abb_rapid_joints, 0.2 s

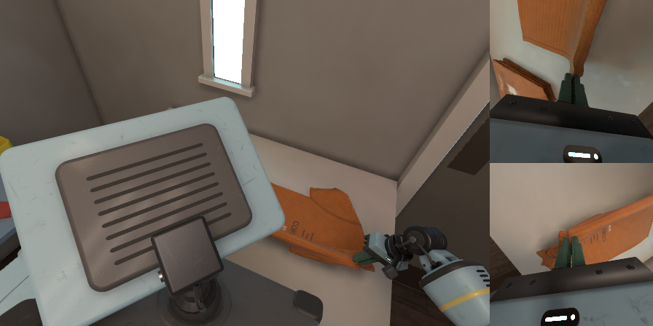R joints 98 65 -76 102 -76 75 -147, 489 -297 145, 1 43 -90, 0 90 43, 5. L joints 112 67 -96 125 62 -71 -27, 489 299 144, 43 -1 -90, -90 0 -43, 4. Torso joints 425. Base. Camera 4 -95 887, 67 25 -70, 41 -91 5
T_ROB_R: MoveAbsJ [97.7,65.1,-76.0,101.6,-76.1,74.9,-146.9], vmax, fine, tool0;
T_ROB_R: g_MoveTo 4.7;
T_ROB_L: MoveAbsJ [111.8,67.0,-95.6,125.4,61.6,-71.0,-26.6], vmax, fine, tool0;
T_ROB_L: g_MoveTo 3.8;
Set_torso [424.6];
Set_base [0.0,0.0,0.0];

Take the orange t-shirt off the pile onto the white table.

T_ROB_R: MoveAbsJ [95.6,67.5,-77.0,106.4,-79.0,72.5,-144.8], vmax, fine, tool0;
T_ROB_R: g_MoveTo 2.4;
T_ROB_L: MoveAbsJ [108.9,69.4,-96.8,129.6,56.6,-69.7,-23.3], vmax, fine, tool0;
T_ROB_L: g_MoveTo 0.0;
Set_base [0.2,0.0,0.0];
